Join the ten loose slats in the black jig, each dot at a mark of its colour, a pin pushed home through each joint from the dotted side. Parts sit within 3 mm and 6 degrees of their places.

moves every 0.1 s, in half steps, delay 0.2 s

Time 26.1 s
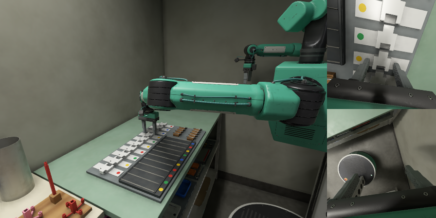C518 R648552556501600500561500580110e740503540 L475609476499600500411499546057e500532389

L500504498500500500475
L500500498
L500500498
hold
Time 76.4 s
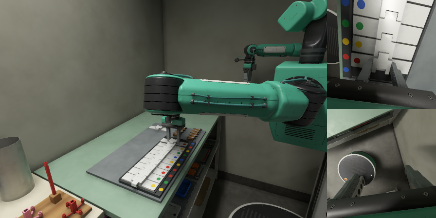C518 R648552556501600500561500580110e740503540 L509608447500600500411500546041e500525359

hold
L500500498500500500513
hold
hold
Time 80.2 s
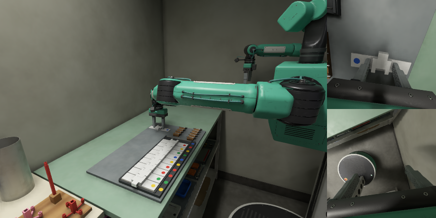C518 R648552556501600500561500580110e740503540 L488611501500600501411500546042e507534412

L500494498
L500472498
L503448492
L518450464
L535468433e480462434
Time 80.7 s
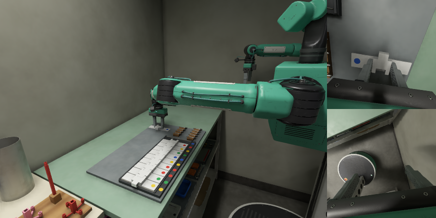C518 R648553556501600500561500580110e740503540 L488609501500600500411500546041e507533412

L549486406e475468411
L555494395
L560500390
L560502390
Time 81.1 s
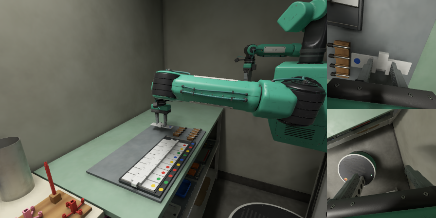C518 R648552556501600500561500580110e740503540 L496602487499600501411499546041e502525393

L560502390
L555500397498498498500e498490421
L543500420
L529500446498500500500
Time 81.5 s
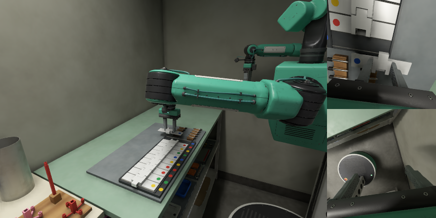C518 R648552556501600500561500580110e740503540 L506602468499600501411499546041e500523378

L515502472
L506500489
hold
hold
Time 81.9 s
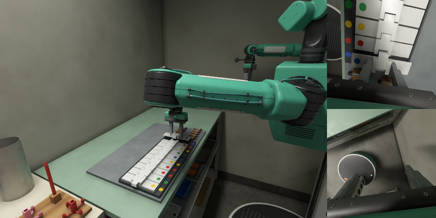C518 R648552556501600500561500580110e740503540 L513603456500600500411500545041e500522367

L500504498500500498500
L502510498
L502516498
L500518498
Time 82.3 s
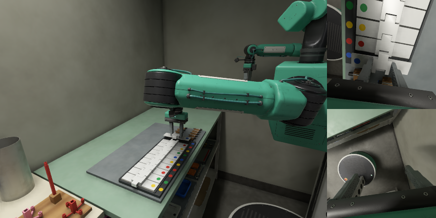C518 R648552556501600500561500580110e740503540 L513604455501600500411501545041e500523367

L500518498
L500522498
L498524498
hold
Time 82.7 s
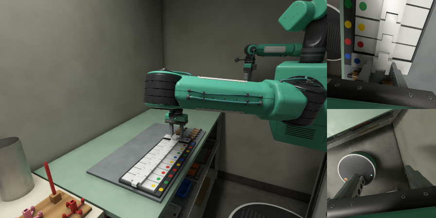C518 R649552556501600500561500580110e740503540 L513605455500600499411501545042e500524368

hold
L499496496
L499478496
L500474498
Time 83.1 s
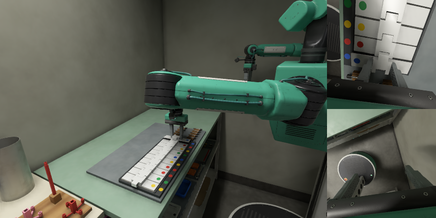C518 R649553556501600500561500580110e739503540 L513606456501600499411501545041e500524368

hold
L502494498
hold
L500498498502500498500
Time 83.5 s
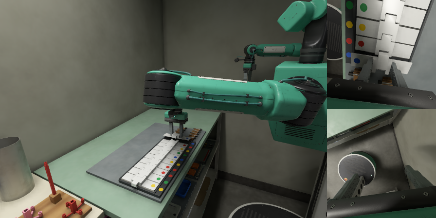C518 R648552556501600500561500580110e740503540 L513603455501600500411501545041e500523367

L500502500511500496500
L502504500517500495500
L502506498515500496500
L500506498
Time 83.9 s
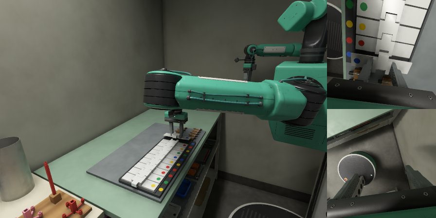C518 R648552556501600500561500580110e740503540 L513603456503600504411500545041e500525363

L500512498
L500518498
L500518498
L500520498
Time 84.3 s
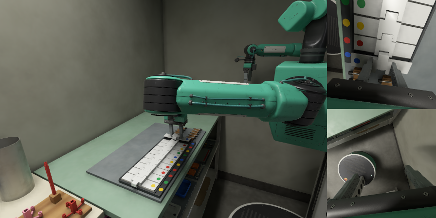C518 R648552556501600500561500580110e740503540 L513605456504600509411499545041e500526362

L500522498e499504506
hold
hold
hold
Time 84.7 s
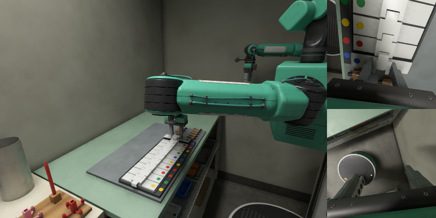C518 R649552556501600500561500580110e739503540 L513605456503600508411499545041e500525363

L501498496
L499480496
L500476498
hold
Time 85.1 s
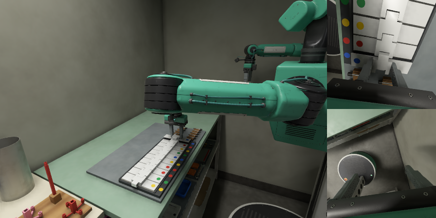C518 R648553556501600500561500580110e739503540 L513605456504600509411499545041e500525362

hold
hold
L498502500502500498500
L500504498505500497500
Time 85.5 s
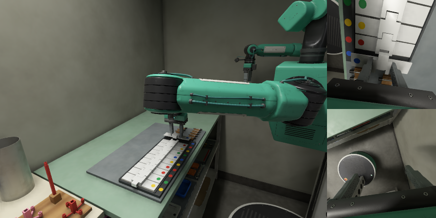C518 R649552556501600500561500580110e740503540 L513603456504600509411499545041e500525362

L500504498
L500506498
L500512498
L500518498
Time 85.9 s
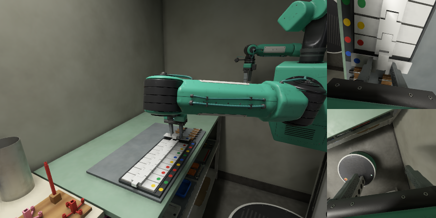C518 R648552556501600500561500580110e740503540 L513604456505599511411500545041e500526361

L500520498
L500516498502500500500
L500508498
hold
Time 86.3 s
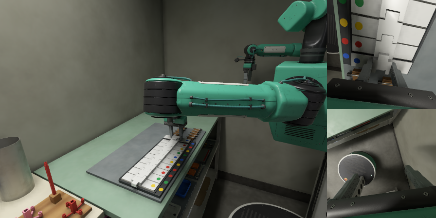C518 R648552556501600500561500580110e740503540 L513607456505599511411500545041e500527361

hold
hold
L502500498500500500513
hold
hold
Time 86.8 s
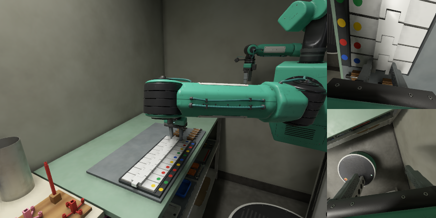C518 R648552556501600500561500580110e740503540 L513608456505599512411499545041e500528361

hold
L500488498
L500468498
L510458500500520502500
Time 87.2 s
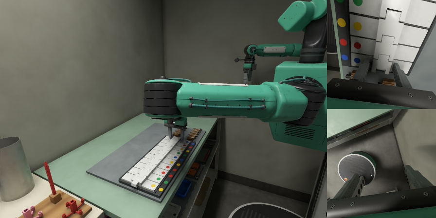C518 R648552556501600500561500580110e740503540 L513608456505599512411499545054e500528361

L532468501501556504500e501482508
L548482503501582506469e499488520
L554492506501590508500e498494528
L556498507501592508500e497498532
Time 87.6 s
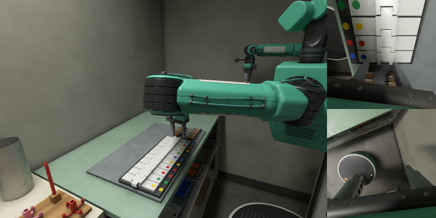C518 R648552556501600500561500580110e740503540 L517602456506599511425497567054e500525361

L556500505499592508500e498496538
L554500502497590508500e499496544
L554500504496590510500e499496546
L548502503496584510500e501494547
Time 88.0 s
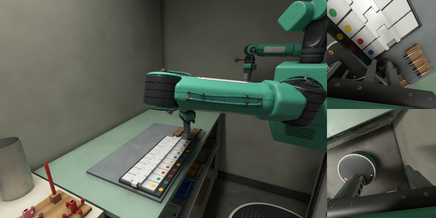C518 R648552556501600500561500580110e740503540 L529601458505600506483495598023e500524367

L542508503496576510500e503494547
L528508500497556508500
L512504500
L502500498500506500500
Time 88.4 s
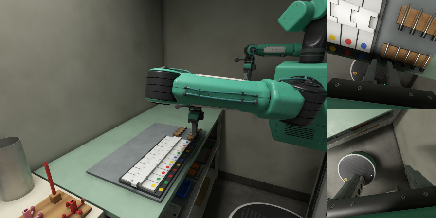C518 R648553556501600500561500580110e740503540 L539603459500600502540499591023e500522377

hold
hold
L502510498
L504520499498498500500
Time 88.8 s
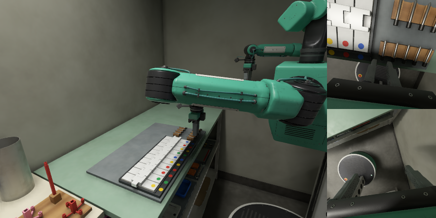C518 R648552556501600500561500580110e740503540 L539603459500600501546499589023e500522379

L502524498
L500520498
L500520498
L500520498
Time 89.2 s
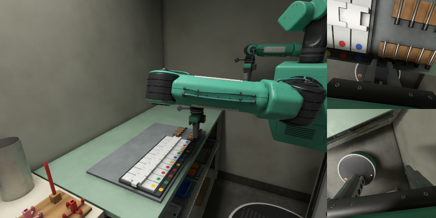C518 R648553556501600500561500580110e740503540 L540607460500600500546500589023e500524380

L500514498
L500506498
hold
hold
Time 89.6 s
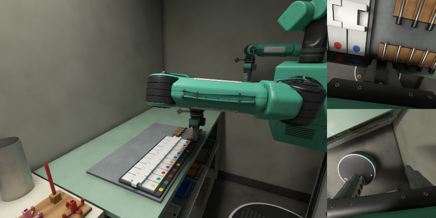C518 R648552556501600500561500580110e740503540 L540611460500600500545500589023e500527381

L500498498502500500477
hold
hold
hold
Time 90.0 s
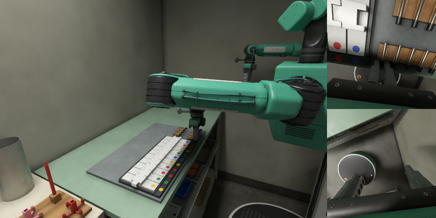C518 R648552556501600500561500580110e740503540 L540611460500600501545500589010e500527381

L501494496
L501478496
L497460493
L483462469
L465478440
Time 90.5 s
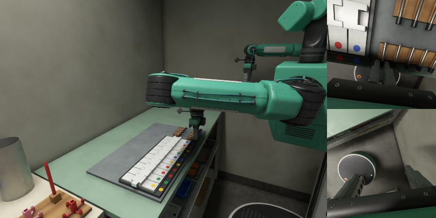C518 R648552556501600500561500580110e740503540 L540608460500600501545499589010e500525380

L452492420e503498403
L450502417e509500406
L465514442498500500500
L483524469
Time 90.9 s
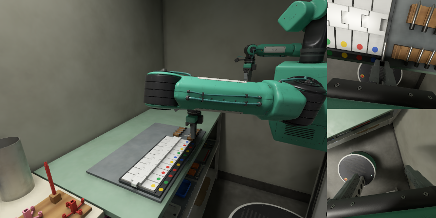C518 R648552556501600500561500580110e740503540 L532604447500600501545499589010e500524361

L496518489
hold
hold
L500498498
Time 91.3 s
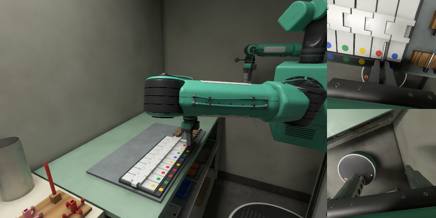C518 R648552556501600500561500580110e740503540 L528608441500600500546500589010e501526357

L500500498
L500502498502500500500
L500504498
L500504500
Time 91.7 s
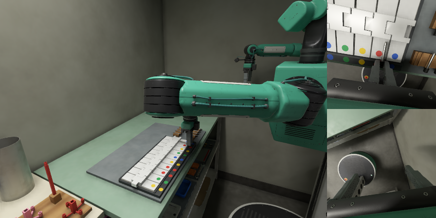C518 R648552556501600500561500580110e740503540 L528608441500600500546500589010e501526357

L496502501
L489500504
L483498507
L474498512
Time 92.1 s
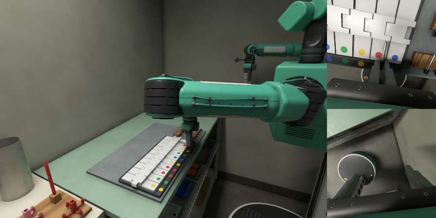C518 R648552556501600500561500580110e740503540 L527609442500600501546499589010e501526357

L467498517
L467498517
L470498513
L479500507
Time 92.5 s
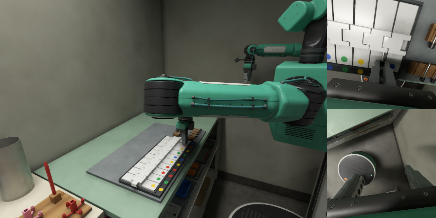C518 R648552556501600500561500580110e740503540 L522609445500600501546499589010e500526358

L489498504
L496498501
hold
hold
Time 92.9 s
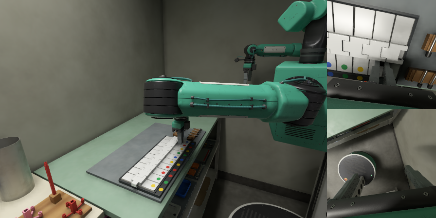C518 R648552556501600500561500580110e740503540 L518609447500600501546499589010e500527359

L500498498500500500512
hold
hold
hold
L500488498
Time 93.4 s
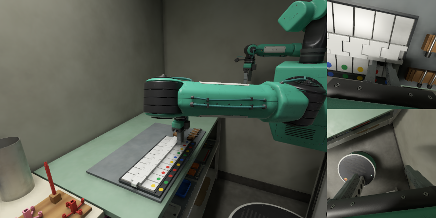C518 R648552556501600500561500580110e740503540 L518608447500600501546499589022e500527359

L500468498
L503462519e501476520
L509476556
L514490591
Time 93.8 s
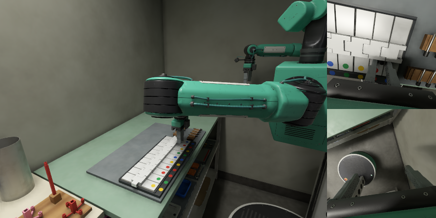C518 R648552556501600500561500580110e740503540 L517606447500600501546499589022e500526359

L518500606
L515506596
L512512565
L507514533
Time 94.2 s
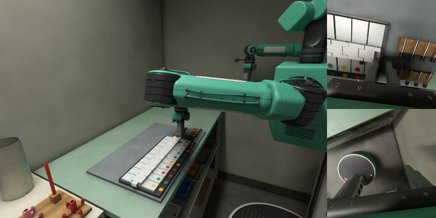C518 R648553556501600500561500580110e739503540 L520603463500600500546500589022e500523376

L502506510
hold
L500498498
hold
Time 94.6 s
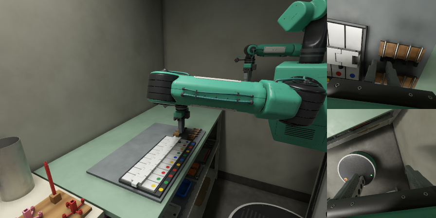C518 R648552556501600500561500580110e740503540 L521605473500600500546500589022e500525386

L500504498
L500514498
L500522498
L500524498e500508510
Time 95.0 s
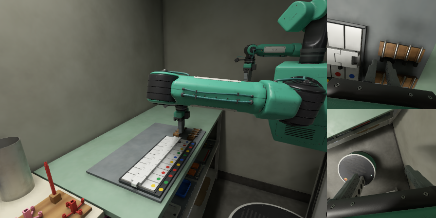C518 R648552556501600500561500580110e740503540 L521606473500600501546499589022e500525386

L500518498
L500508498
L501502496500500500479
hold
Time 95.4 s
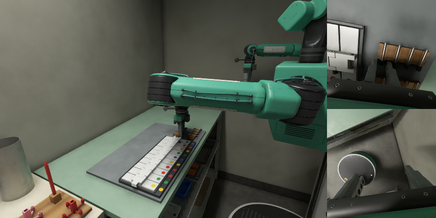C518 R648553556501600500561500580110e740503540 L521610473500600501546499589022e500527387

hold
hold
L500486498
L500462498
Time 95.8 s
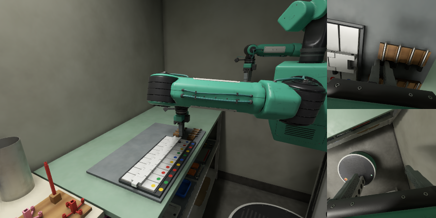C518 R648552556501600500561500580110e740503540 L521610473500600500546500589010e500527387

L502452476
L505462432
L507480392
L506490369e501490375
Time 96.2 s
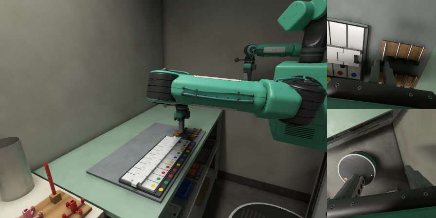C518 R648553556501600499561500580110e740503540 L522603467500600501546500589010e500524380

L509500364500500500500
L509504366
L508516394
L505534442
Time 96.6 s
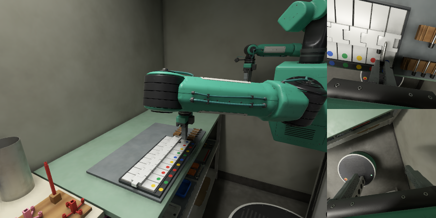C518 R648552556501600500561500580110e740503540 L523602444500600501546499589010e501523360

L501538480
L501522496
hold
hold
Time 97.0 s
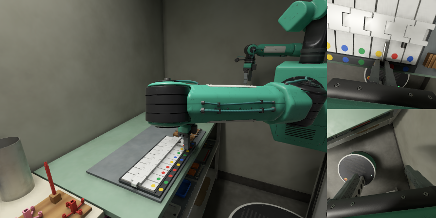C518 R648552556501600500561500580110e740503540 L524609433500600501546499589010e503527346

hold
L496498499
L494498501
L489498504
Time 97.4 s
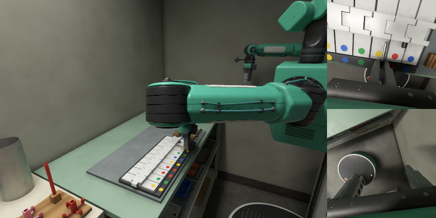C518 R648552556501600500561500580110e740503540 L524609433500600501546499589010e503527346

L483498507
L474498512
L465500517e496494512
L465500517
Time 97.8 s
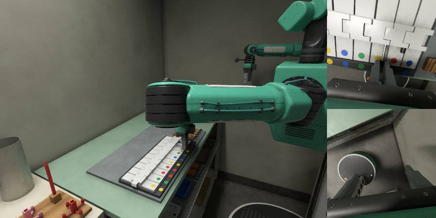C518 R648552556501600500561500580110e739503540 L520608434500600501546499589010e503527347

L472498514
L480498509
L489498504
L496498501
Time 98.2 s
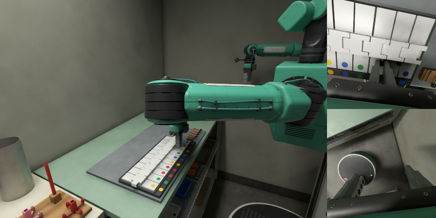C518 R648552556501600500561500580110e740503540 L514609437500600501546500589010e502527349

hold
hold
L500500498500500500512
hold
hold
